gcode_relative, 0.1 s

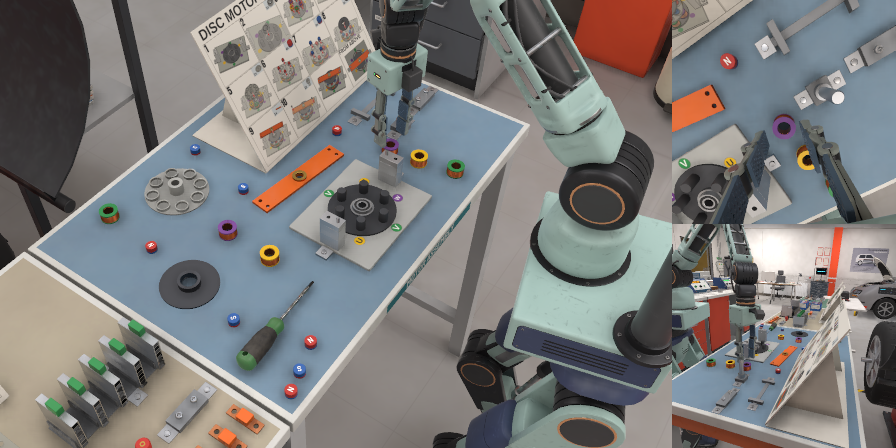R 410 -265 59, 0 0 -100, -50 -87 0, 45. Base. Camera 122 829 1039, 23 -63 -75, -94 -35 1

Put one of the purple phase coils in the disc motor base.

G91 G1 X-0.1 Y-0.3 Z-5.2
